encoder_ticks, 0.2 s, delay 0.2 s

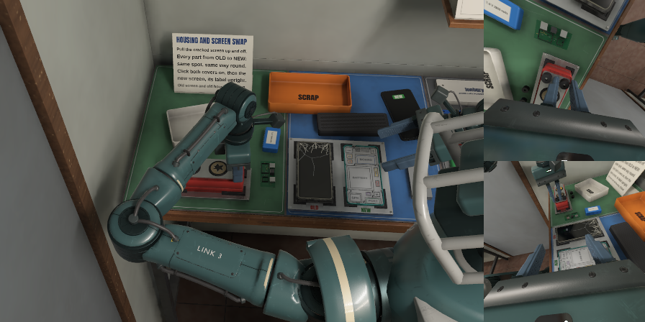R joints 128 47 -122 132 -67 13 -5, 366 4 148, 20 84 -51, 97 -24 0, 78. L joints 102 65 -92 110 98 -96 -50, 422 301 71, 1 0 -100, -100 10 -1, 21. Torso joints 286. Base. Camera -308 417 1010, 62 -11 -77, -17 -98 0
3509,2581,661,3553,1281,2193,1994,78,3210,2784,1003,3298,3162,952,1480,21,286,0,0,2048

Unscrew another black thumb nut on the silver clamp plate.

3509,2579,657,3554,1278,2190,1996,78,3189,2784,1025,3298,3154,946,893,21,287,0,0,2048
